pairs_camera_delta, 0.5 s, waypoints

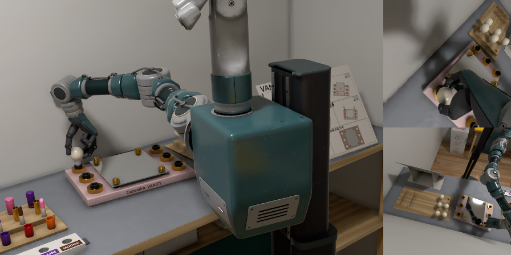R -375 82 1644, -28 96 4, 73 18 66, 37, tips 15 19 124, 24 71 125, 6 72 126, -10 43 56, -22 42 51. Base. Camera 677, -7 -94 -32

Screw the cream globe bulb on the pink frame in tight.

position x=-1 y=+1 z=+1 rotation rx=-0.8 ry=-9.3 rz=-3.4 grip=+7 thumb thumb_x=+0 thumb_y=-4 thumb_z=+0 index index_x=+0 index_y=+4 index_z=+0 middle middle_x=+0 middle_y=+4 middle_z=+0 ring ring_x=+0 ring_y=+0 ring_z=+0 little little_x=+0 little_y=+0 little_z=+0 | base forward=+0 left=+0 turn_left=+0.0
